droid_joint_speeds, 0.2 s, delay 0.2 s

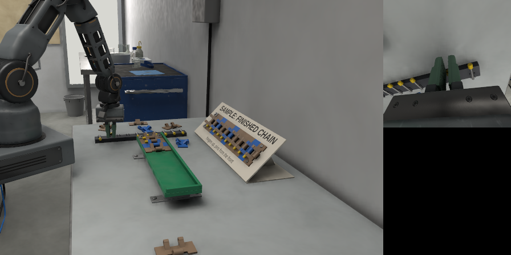R joints -8 31 127 0 22 -45, 407 47 50, 0 0 -100, -79 62 0, 8. Torso joints 584. Base. Camera -300 -1019 459, 70 65 -29, 69 -72 2

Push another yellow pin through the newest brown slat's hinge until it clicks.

[0.73, -0.39, 0.32, -0.07, 0.07, 1.22, 1.00, 0.000, 0.000, 0.000, 0.00]
